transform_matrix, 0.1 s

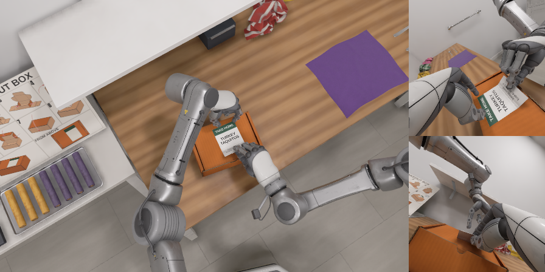R 645 27 102, 70 35 -62, 64 8 77, 0, tips 18 44 133, 18 56 135, 7 49 68, -11 47 60. L 739 41 113, -17 -1 -99, -12 99 1, 21, tips 14 -25 134, 17 -76 135, 7 -47 80, -11 -44 72. Base. Camera 360 159 1136, 32 -4 -95, -21 -98 -3
right matrix: -0.321 0.636 0.702 0.645 0.932 0.079 0.354 0.027 0.170 0.768 -0.618 0.102; gripper: 0.000; thumb: 0.018 0.044 0.133; index: 0.018 0.056 0.135; middle: 0.007 0.049 0.068; ring: -0.011 0.047 0.060
left matrix: -0.979 -0.121 -0.166 0.739 -0.121 0.993 -0.009 0.041 0.166 0.011 -0.986 0.113; gripper: 0.021; thumb: 0.014 -0.025 0.134; index: 0.017 -0.076 0.135; middle: 0.007 -0.047 0.080; ring: -0.011 -0.044 0.072
base: 0.000 0.000 0.000

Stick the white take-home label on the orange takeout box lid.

right matrix: -0.321 0.635 0.702 0.644 0.932 0.080 0.354 0.027 0.169 0.768 -0.618 0.100; thumb: 0.017 0.056 0.129; index: 0.020 0.044 0.131
left matrix: -0.981 -0.122 -0.154 0.739 -0.121 0.993 -0.012 0.042 0.154 0.006 -0.988 0.099; thumb: 0.015 -0.025 0.134; index: 0.017 -0.077 0.135
